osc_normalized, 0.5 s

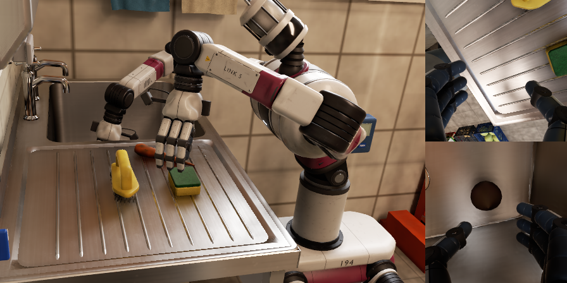R 738 -223 760, 29 13 -95, 7 99 15, 60, tips 0 -43 145, 23 35 147, 0 36 147, -23 35 147. L 608 329 1046, 11 19 -98, -52 -83 -22, 79, tips 0 50 145, 23 -47 147, 0 -47 147, -23 -47 146. Camera 832 1252 1512, -28 -87 -41, -96 27 8

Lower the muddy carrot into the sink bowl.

[-0.071, 0.135, 0.742, -0.006, 0.135, -0.191, 0.21, 0.000, 0.032, 0.001, 0.000, -0.025, 0.000, 0.000, -0.025, 0.000, 0.000, -0.024, 0.000, 0.000, -0.001, 0.000, 0.000, 0.000, 0.000, -0.26, 0.000, 0.000, 0.000, 0.000, 0.000, 0.000, 0.000, 0.000, 0.000, 0.000, 0.000, 0.000]
